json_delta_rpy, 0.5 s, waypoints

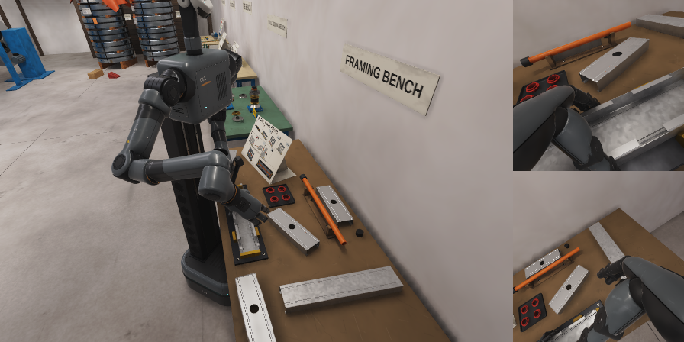R 472 -322 409, -38 68 -63, 85 -1 -53, 96, tips 17 -13 122, 29 106 123, 6 107 125, -18 107 121. L 252 -65 45, 17 -32 -93, -77 -63 7, 96, tips 18 11 123, 29 -104 124, 6 -103 125, -18 -103 122. Base. Camera 809 -873 984, -40 71 -57, 88 47 -3

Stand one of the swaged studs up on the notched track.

{"right": {"position": {"x": 0.2, "y": 0.2, "z": 0.1}, "rotation": {"roll": -0.1, "pitch": 0.0, "yaw": 0.0}, "thumb": {"thumb_x": -0.1, "thumb_y": 0.1, "thumb_z": 0.0}, "index": {"index_x": 0.0, "index_y": -0.1, "index_z": 0.0}, "middle": {"middle_x": 0.0, "middle_y": -0.1, "middle_z": 0.0}, "ring": {"ring_x": 0.0, "ring_y": -0.2, "ring_z": 0.1}}, "left": {"position": {"x": -3.4, "y": 5.8, "z": 16.7}, "thumb": {"thumb_x": -0.1, "thumb_y": 7.5, "thumb_z": -3.0}, "index": {"index_x": 0.8, "index_y": -7.0, "index_z": -2.6}, "middle": {"middle_x": 0.0, "middle_y": -8.1, "middle_z": -2.4}, "ring": {"ring_x": -0.4, "ring_y": -9.1, "ring_z": -3.9}}}
